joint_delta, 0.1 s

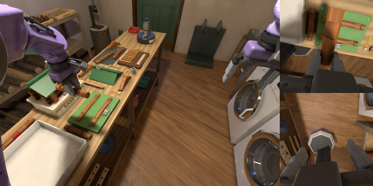R joints 169 20 8 93 8 -95 50, 481 -300 1208, 0 0 -100, -22 -97 0, 94. L joints 157 -12 -21 102 42 -73 70, 487 323 1097, -1 0 -100, 97 -25 -1, 27. Torso joints 772. Base. Camera 130 8 1488, 68 7 -73, 10 -100 0

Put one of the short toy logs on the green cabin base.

L495501501505499512493491 B500500500
